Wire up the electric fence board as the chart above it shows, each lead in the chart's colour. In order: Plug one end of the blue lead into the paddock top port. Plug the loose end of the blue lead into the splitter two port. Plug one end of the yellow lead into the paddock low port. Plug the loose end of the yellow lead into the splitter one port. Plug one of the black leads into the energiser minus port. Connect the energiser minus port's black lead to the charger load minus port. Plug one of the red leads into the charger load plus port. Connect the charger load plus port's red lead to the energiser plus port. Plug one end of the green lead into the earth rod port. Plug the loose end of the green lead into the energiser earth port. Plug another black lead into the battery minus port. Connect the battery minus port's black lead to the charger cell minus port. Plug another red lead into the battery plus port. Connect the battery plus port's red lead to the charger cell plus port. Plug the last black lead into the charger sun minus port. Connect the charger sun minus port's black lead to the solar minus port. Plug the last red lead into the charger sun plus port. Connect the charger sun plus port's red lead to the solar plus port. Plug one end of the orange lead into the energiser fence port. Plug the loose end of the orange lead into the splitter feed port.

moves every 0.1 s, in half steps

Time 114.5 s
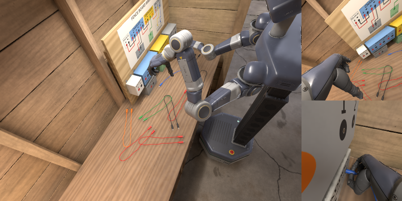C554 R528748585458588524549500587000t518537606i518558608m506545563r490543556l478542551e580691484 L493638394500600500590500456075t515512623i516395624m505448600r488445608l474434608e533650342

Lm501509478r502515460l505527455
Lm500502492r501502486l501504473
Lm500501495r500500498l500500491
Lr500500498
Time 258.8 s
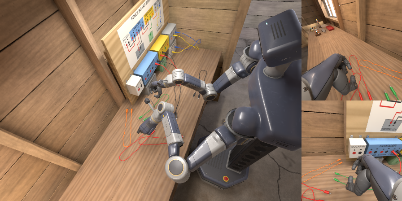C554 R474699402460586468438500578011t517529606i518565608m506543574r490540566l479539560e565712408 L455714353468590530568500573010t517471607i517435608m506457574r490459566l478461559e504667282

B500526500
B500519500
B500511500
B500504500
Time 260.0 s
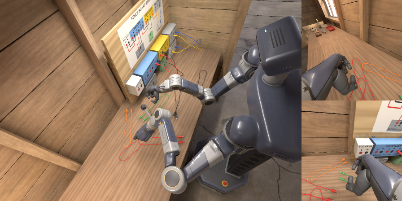C554 R470699394460586468438500578011t517529606i518565608m506543574r490540566l479539560e561712400 L452714346468590530568500573010t517471607i517435608m506457574r490459566l478461559e500667274

R493518506
R481540510
R472560517
R463574522
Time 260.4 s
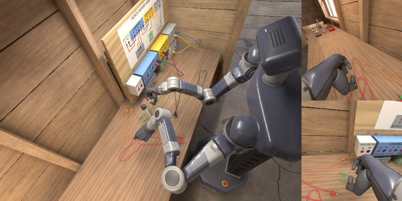C554 R466707396460586468438500578011t517529606i518565608m506543574r490540566l479539560e563714401 L452714346468590530568500573010t517471607i517435608m506457574r490459566l478461559e500667274

R457590526
R453596526
R453600526
R455600525
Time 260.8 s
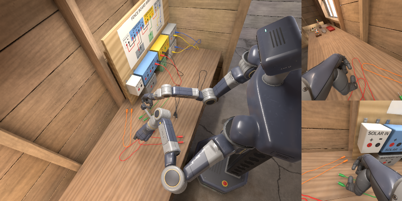C554 R455728401460586468438501578011t517529606i518565608m506543574r490540566l479539560e565715403 L452714346468590530568500573010t517471607i517435608m506457574r490459566l478461559e500667274

R463590522
R472576515
R485556509
R499536504
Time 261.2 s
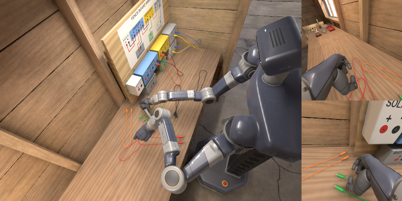C554 R448745404460586468438501578011t517529606i518565608m506543574r490540566l479539560e564714404 L452714346468590530568500573010t517471607i517435608m506457574r490459566l478461559e500667274

R504518501
hold
hold
R502498501
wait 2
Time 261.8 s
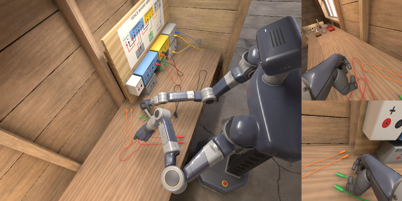C554 R448748405460586468438500578011t517529606i518565608m506543574r490540566l479539560e564715404 L452714346468590530568500573010t517471607i517435608m506457574r490459566l478461559e500667274

R486514488499496502500
R469528475499490502500
R466530473500490500500
R474524479500492500500
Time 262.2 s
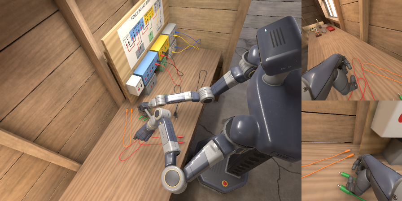C554 R443752400461586466434500575011t517529606i518565608m506543574r490540566l479539560e560711403 L452714346468590530568500573010t517471607i517435608m506457574r490459566l478461559e500667274

R487520488
R499516497
R500512504
R497510507
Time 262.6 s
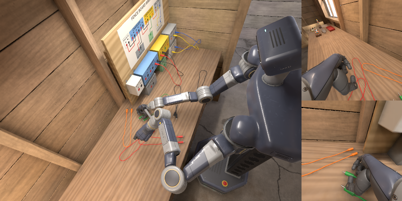C554 R440757399462586465432500574011t517529606i518565608m506543574r490540566l479539560e557708402 L452714346468590530568500573010t517471607i517435608m506457574r490459566l478461559e500667274

R494510510
R494510510
R499510508
R500504506
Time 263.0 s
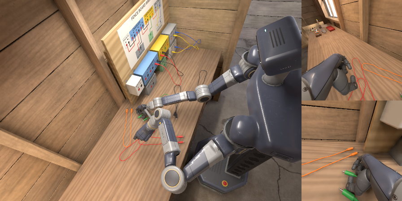C554 R439759401462585465432500574011t517529606i518565608m506543574r490540566l479539560e555706403 L451714346468590530568500573010t517471607i517435608m506457574r490459566l478461559e500667274

hold
Ri499500500
Rt500501500
hold
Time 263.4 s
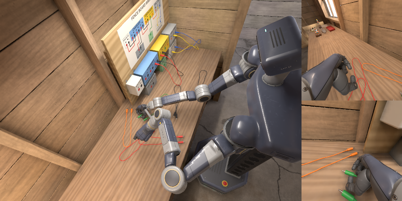C554 R438759401462585465432500574010t518529606i517565608m506543574r490540566l479539560e555705403 L452714346468590530568500573010t517471607i517435608m506457574r490459566l478461559e500667274

Rt500504500i500496500
Rt500505500i501495500
hold
Ri501495500
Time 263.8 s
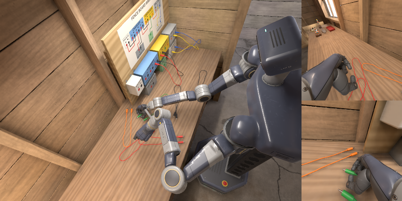C554 R438759401462586465433500574004t518533606i518560608m506543574r490540566l479539560e555705403 L452714346468590530568500573010t517471607i517435608m506457574r490459566l478461559e500667274

Ri500495500
Ri500497500
Rt500501498i500497498m500500499r500500499l500500499
Rt500506496i501494496m500500497r500500497l500500497
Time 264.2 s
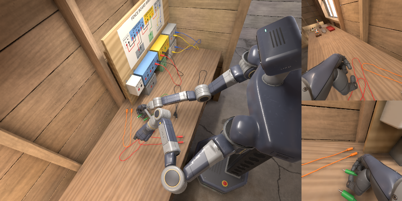C554 R438759401462586465433500574002t518533606i518558607m506543574r490540566l479539559e555705403 L452714346468590530568500573010t517471607i517435608m506457574r490459566l478461559e500667274

Rt501510494i502491494l501500497
Rt501506497i501495497m500500497r500500497
Rt501504499i501496499m500500497r500500497l501501497
Rm500500497
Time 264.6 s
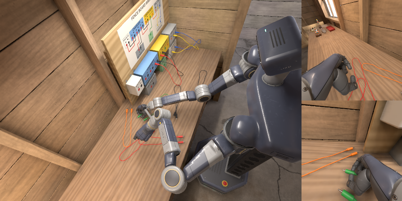C554 R438759401462586465433500574001t518535605i519557607m506543570r490540562l479539556e555705403 L452714346468590530568500573010t517471607i517435608m506457574r490459566l478461559e500667274

Rm500500497r500500497
Rm500500497r500501497l500500498
R502490501500502500500
R504482500498504499500m500500497r500501497l500501498
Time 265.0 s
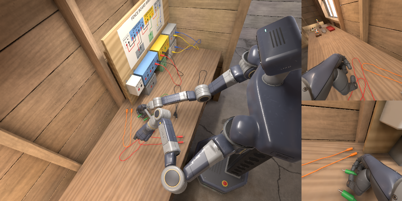C554 R438758401462586465433500574001t518534606i519557608m506543566r490541559l479540553e555705403 L452714346468590530568500573010t517471607i517435608m506457574r490459566l478461559e500667274

R507472499498506499500
R512464496498508499500
R521448491496510499500m500501498r500501498l500501499
R530434489495512496500
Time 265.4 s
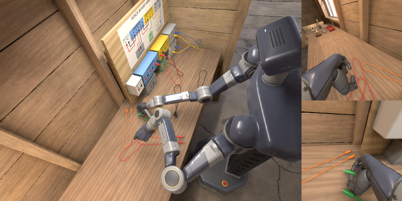C554 R441750400461585466438503579001t518534606i519557608m506544564r490542557l478541552e557708402 L452714346468590530568500573010t517471607i517435608m506457574r490459566l478461559e500667274

R539410490493518495500i500494497r500501499l500501499
R546392493491526494500t501505498i501493497m500501499r500501499
R551384492490530494500t500507497i501492496
R552384495488532493500t501508496
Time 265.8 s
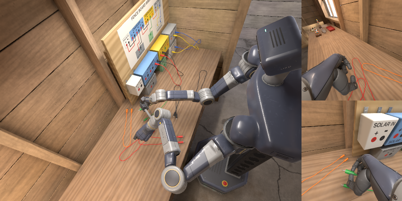C554 R451727398457585468455511589001t518534606i519557608m506545563r490543556l478542551e559710399 L452714346468590530568500573010t517471607i517435608m506457574r490459566l478461559e500667274

R550382494488532493500t501509496i502491495
R551382497487532495500t501510495i502490494
R553384502485532494500
R557390514485532494500t501512495i502489494
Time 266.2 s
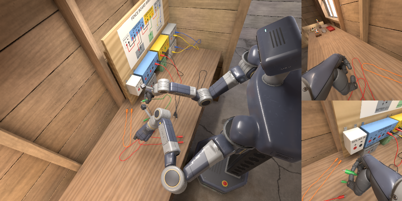C554 R462702398453583470478522595001t518535606i519557607m506545562r490543556l478542551e554704394 L452714346468590530568500573010t517471607i517435608m506457574r490459566l478461559e500667274

R564410543486532497500
R568436573488530497500
R566468598490524498500
R562490609492518499500
